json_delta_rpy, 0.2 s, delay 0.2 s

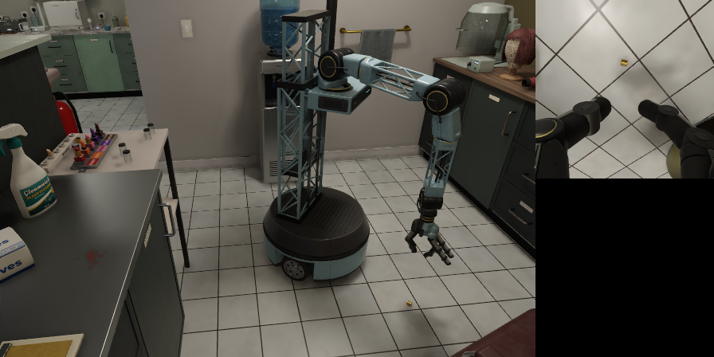R 582 -142 341, 4 -4 -100, 99 -14 5, 31, tips 0 -28 176, 30 123 159, 0 26 178, -30 125 157. Base. Camera 602 -1604 1486, -43 75 -50, 87 49 -2

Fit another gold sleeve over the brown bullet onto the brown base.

{"arm": {"position": {"x": 5.7, "y": 7.8, "z": -43.7}, "rotation": {"roll": 0.1, "pitch": 0.1, "yaw": -2.6}}}
